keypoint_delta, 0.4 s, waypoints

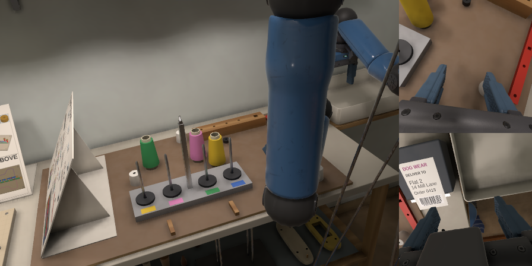R 443 535 1178, 0 100 0, 95 0 30, 94. L 174 602 908, -35 79 51, 83 0 56, 62. Base. Camera 694, -5 51 86, 99 10 0

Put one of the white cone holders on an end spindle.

R500500500 L533523524553500496531500541 B500500500
